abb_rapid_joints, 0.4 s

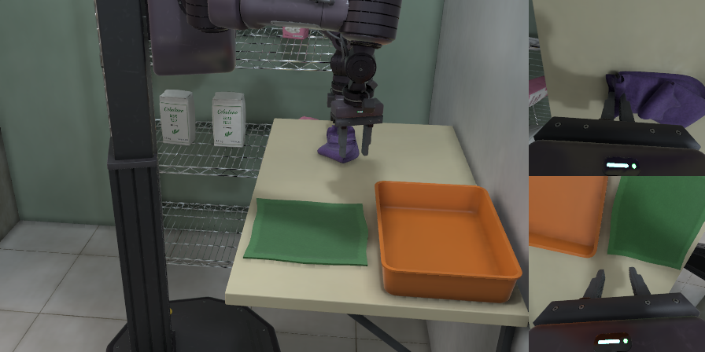R joints 91 38 -110 113 -72 -6 72, 402 -133 932, 0 0 -100, -100 -3 0, 44. L joints 75 44 -109 77 -58 -5 111, 500 286 806, 0 0 -100, -23 -97 0, 7. Torso joints 806. Base. Camera -33 -1386 1531, 16 88 -45, 98 -17 0
T_ROB_R: MoveAbsJ [91.4,37.9,-109.8,112.7,-71.8,-6.2,71.9], vmax, fine, tool0;
T_ROB_R: g_MoveTo 43.8;
T_ROB_L: MoveAbsJ [74.9,43.5,-109.3,76.8,-58.5,-4.5,110.7], vmax, fine, tool0;
T_ROB_L: g_MoveTo 7.4;
Set_torso [806.1];
Set_base [0.0,0.0,0.0];

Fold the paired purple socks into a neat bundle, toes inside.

T_ROB_R: MoveAbsJ [91.4,38.0,-109.8,112.8,-71.8,-6.2,71.9], vmax, fine, tool0;
T_ROB_L: MoveAbsJ [81.1,44.5,-109.0,87.5,-64.7,-5.4,111.6], vmax, fine, tool0;
T_ROB_L: g_MoveTo 4.7;
Set_base [0.2,0.1,0.0];
